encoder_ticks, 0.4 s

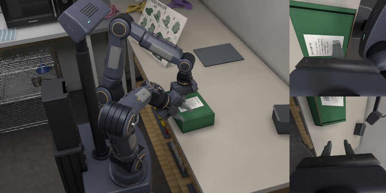R joints -43 -8 11 136 -60 51 -8, 334 -86 159, 71 4 -70, 70 4 71, 40. L joints -44 24 -20 104 -8 67 -56, 370 68 81, -10 -1 -99, -99 -6 10, 0. Torso joints 454. Base. Camera -43 -1146 1109, 16 78 -60, 97 -25 -7
1554,1960,2170,3591,1365,2630,1956,40,1542,2321,1825,3235,1962,2811,1412,0,454,0,0,2048

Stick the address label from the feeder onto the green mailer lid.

1553,1960,2170,3590,1365,2631,1955,40,1522,2225,1808,3228,1930,2896,1464,16,454,0,0,2048
